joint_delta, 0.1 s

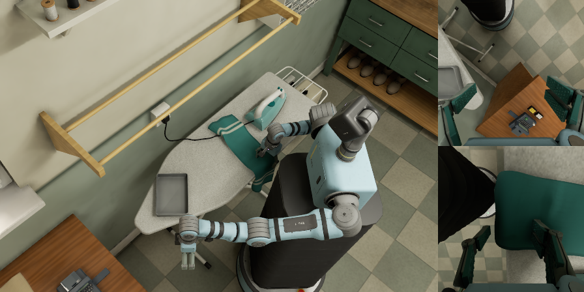R joints -25 28 138 27 -108 157, 180 -276 901, 0 0 -100, 70 -71 0, 78. L joints 65 0 45 0 -110 0, 552 212 1056, 0 0 -100, 0 100 0, 120. Torso joints 459. Camera 568 733 2571, -8 -54 -84, -100 4 7

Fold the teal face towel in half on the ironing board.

R501502497504502500499 L501500498500501500500
